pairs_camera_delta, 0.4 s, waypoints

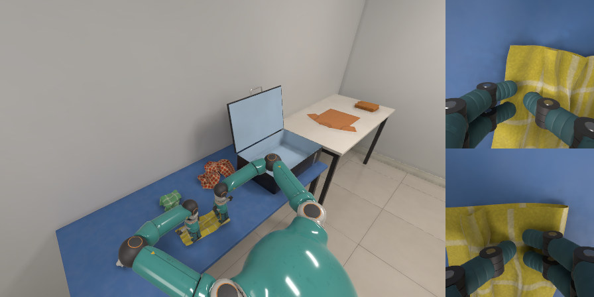R -16 390 1198, -3 79 61, 68 46 -57, 5, tips 0 -12 146, 12 11 146, -12 10 146. L -152 448 1091, -3 79 61, -67 -47 57, 6, tips 0 12 146, 12 -11 146, -12 -11 147. Base. Camera 1011, -1 -83 -56

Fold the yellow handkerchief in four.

R: position x=+0 y=+0 z=+1 grip=+7 thumb thumb_x=+0 thumb_y=-4 thumb_z=+0 index index_x=+0 index_y=+5 index_z=+1 middle middle_x=+0 middle_y=+6 middle_z=+1 | L: position x=-8 y=+9 z=+12 grip=+6 thumb thumb_x=+0 thumb_y=+4 thumb_z=+0 index index_x=+0 index_y=-4 index_z=+0 middle middle_x=+0 middle_y=-4 middle_z=+0
